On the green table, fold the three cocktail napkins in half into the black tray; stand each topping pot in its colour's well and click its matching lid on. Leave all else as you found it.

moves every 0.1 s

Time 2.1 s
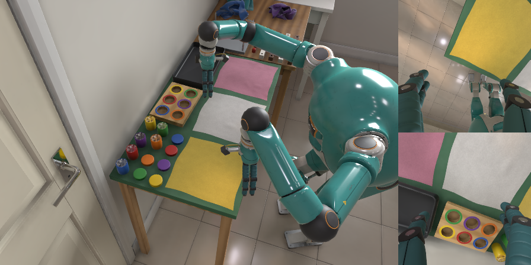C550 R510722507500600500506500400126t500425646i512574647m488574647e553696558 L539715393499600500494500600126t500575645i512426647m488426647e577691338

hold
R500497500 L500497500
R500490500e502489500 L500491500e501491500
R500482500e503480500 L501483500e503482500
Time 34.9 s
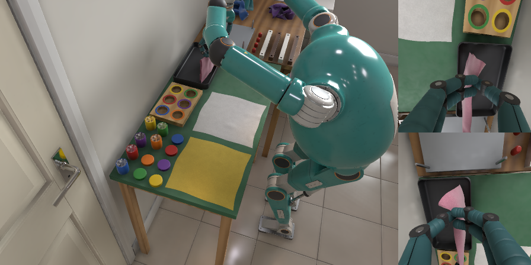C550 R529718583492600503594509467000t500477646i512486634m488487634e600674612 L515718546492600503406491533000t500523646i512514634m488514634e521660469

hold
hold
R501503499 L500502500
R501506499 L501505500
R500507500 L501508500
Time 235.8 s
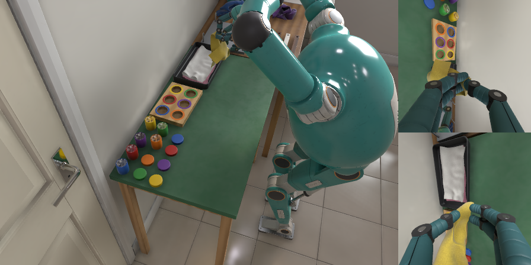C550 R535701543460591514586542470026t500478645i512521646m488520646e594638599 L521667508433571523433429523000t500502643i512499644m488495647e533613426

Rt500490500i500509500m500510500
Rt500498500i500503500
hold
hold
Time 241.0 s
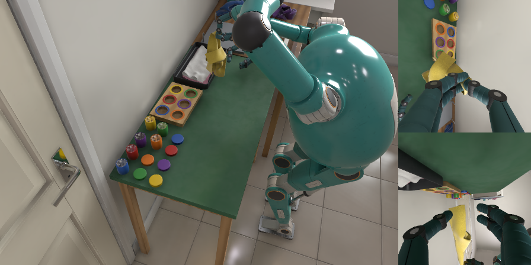C550 R543724542447534422583500444044t500469645i512530647m488530646e644729598 L521667508433571523433429523000t500502643i512499644m488495647e533613425

hold
hold
hold
hold
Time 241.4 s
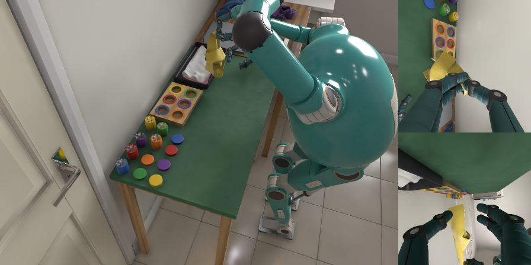C550 R543724542447534422583500444044t500469645i512530647m488530646e644729598 L521667508433571523433429523000t500502643i512499644m488495647e533613425

hold
hold
hold
hold
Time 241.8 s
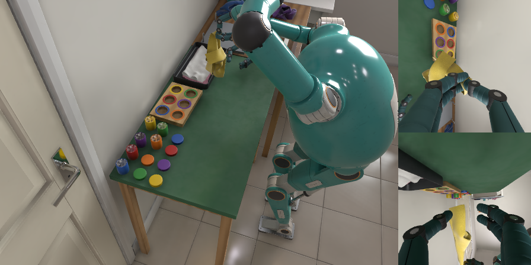C550 R543724542447534422583500444044t500469645i512530647m488530646e644729598 L521667508433571523433429523000t500502643i512499644m488495647e533613425

hold
hold
hold
hold
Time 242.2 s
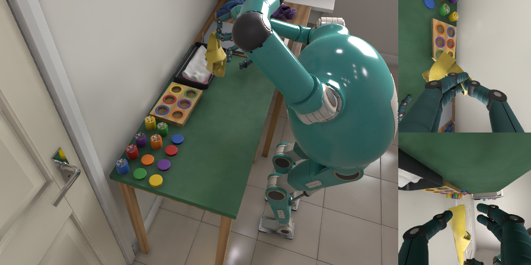C550 R543724542447534422583500444044t500469645i512530647m488530646e644729598 L521667508433571523433429523000t500502643i512499644m488495647e533613425

hold
hold
hold
hold
hold
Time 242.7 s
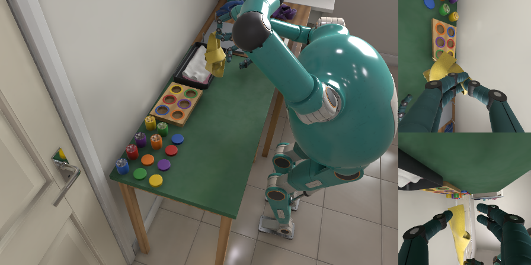C550 R543724542447534422583500444044t500469645i512530647m488530646e644729598 L521667508433571523433429523000t500502643i512499644m488495647e533613425

hold
hold
hold
hold
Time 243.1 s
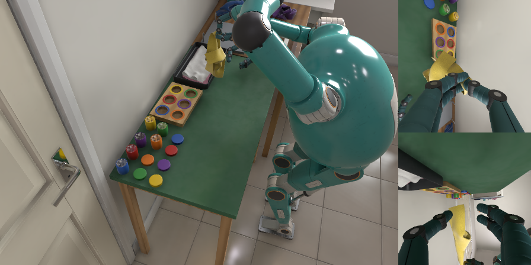C550 R543724542447534422583500444044t500469645i512530647m488530646e644729598 L521667508433571523433429523000t500502643i512499644m488495647e533613425

hold
L500500500500504500500
R499500500500499500500 L499500500500507500500e491509492
R499500499499498500500 L498501500500509500500e485515491
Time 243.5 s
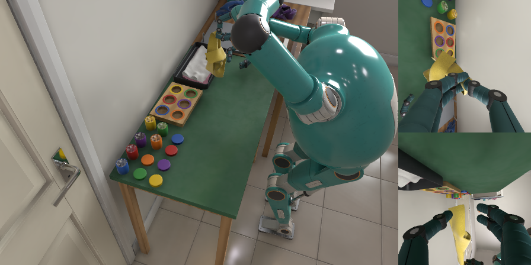C550 R543724542448534422583500444044t500469645i512530647m488530646e643729598 L521666508434570527435429526000t500502643i512499644m488495647e532615424

R499500499499498500500 L498501500500510500500e483518490
R499499500 L498500500500511500500e485518488
R499499500500498500500 L498500500500512500500
R499499499499498501500 L498500501500513500500
